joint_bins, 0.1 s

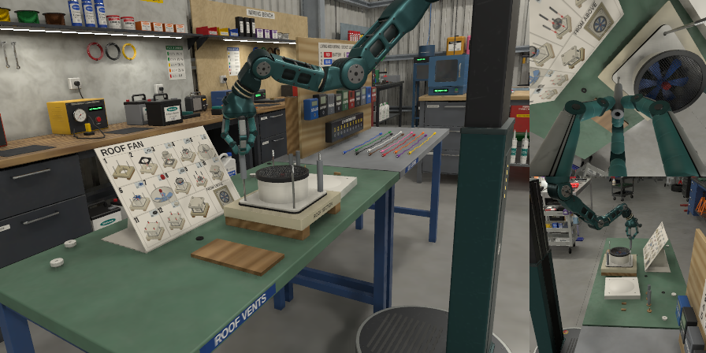R joints -55 41 66 -24 -73 -142, 443 441 1023, 0 2 -100, -95 -30 -1, 11, tips 0 -13 151, 12 7 151, -13 7 151. Torso joints 813. Base. Camera -268 1293 1233, 58 -77 -26, -81 -58 -6

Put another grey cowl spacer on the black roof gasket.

128 128 118 126 138 133 0 128 128 128 128 128 128 128 128 128 128 128 128 128
